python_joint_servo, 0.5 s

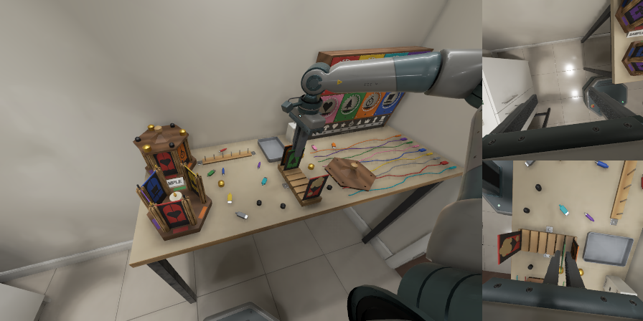R joints 122 56 -123 109 -76 79 137, 557 -360 120, 0 -1 -100, 100 -1 0, 13. L joints -7 118 19 101 119 -94 18, 458 536 296, 0 0 -100, 0 -100 0, 128. Torso joints 594. Base. Head -16 42. Camera 134 -22 526, 71 -20 -67, -27 -96 0
right.servo_j([2.136, 0.975, -2.154, 1.905, -1.318, 1.383, 2.392])
right.gripper.move(0.013)
left.servo_j([-0.126, 2.062, 0.326, 1.754, 2.084, -1.643, 0.317])
left.gripper.move(0.128)
torso.move(0.594)
base.move(0.000, 0.000, 0.000)
head.move(-0.279, 0.733)

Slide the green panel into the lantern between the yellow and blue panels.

right.servo_j([2.132, 0.974, -2.154, 1.904, -1.321, 1.380, 2.393])
right.gripper.move(0.005)
left.servo_j([-0.125, 2.062, 0.326, 1.755, 2.084, -1.643, 0.317])
base.move(0.000, 0.000, 0.001)
